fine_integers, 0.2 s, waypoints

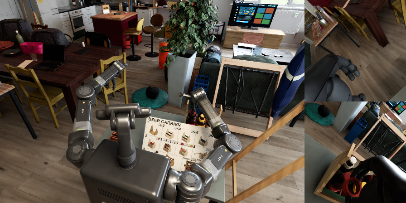R 634 -165 248, -1 0 -100, 100 1 -1, 35, tips 15 21 124, 24 71 125, 6 71 125, -10 42 56, -22 42 51. L 630 449 304, 0 1 -100, -20 -98 -1, 37, tips 15 -21 125, 24 -73 125, 6 -72 125, -10 -40 66, -21 -39 59. Base. Camera -333 -205 993, 77 26 -59, 33 -94 1
63424,-16532,24783,-22049,-22281,116,3480,1503,2104,12423,2369,7065,12528,639,7103,12544,-1041,4219,5595,-2197,4167,5068,62974,44866,30353,-31196,3137,-11,3709,1529,-2059,12460,2399,-7288,12523,613,-7247,12498,-1013,-3990,6582,-2112,-3913,5933,0,0,0

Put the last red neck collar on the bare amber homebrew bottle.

66881,-16236,22670,-23584,-20797,43,1982,1584,3395,12164,2269,6331,12368,632,6369,12345,-1063,4241,5581,-2155,4167,5053,62972,44899,30343,-31207,3137,-2,3755,1538,-2050,12462,2401,-7280,12525,614,-7253,12495,-1018,-3989,6519,-2138,-3928,5846,-1,-11,2
